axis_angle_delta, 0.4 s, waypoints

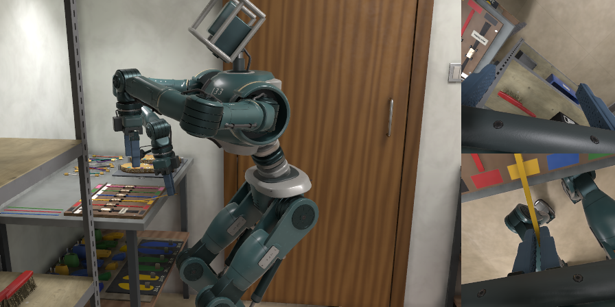R 256 -24 53, -15 8 -99, -45 -89 0, 7. L 401 162 231, 0 0 -100, 0 100 0, 110. Base. Camera 582 1465 582, -33 -91 -26, -94 34 0

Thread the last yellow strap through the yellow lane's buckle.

right position: 0.4 -0.2 -0.9; rotation: -0.39 -0.92 0.04 1.1
left position: 0.0 -0.1 0.0
base: 0.0 0.0 0.0
